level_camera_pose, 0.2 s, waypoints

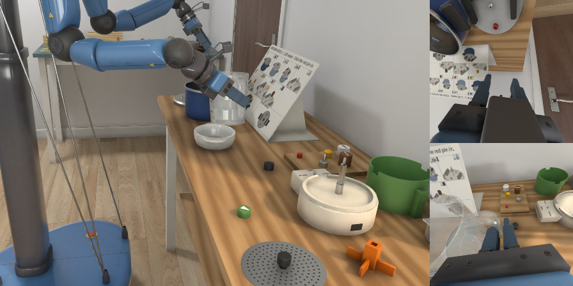R 90 295 1055, 77 58 26, 35 -4 -94, 13. L -20 247 1730, 61 79 -4, 7 -1 100, 45. Base. Camera 488, 2 37 93, 100 -5 0
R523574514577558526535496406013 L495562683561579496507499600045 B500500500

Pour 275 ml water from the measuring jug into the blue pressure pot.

R525571524575557534544494411000 L495562683561579495508500600045
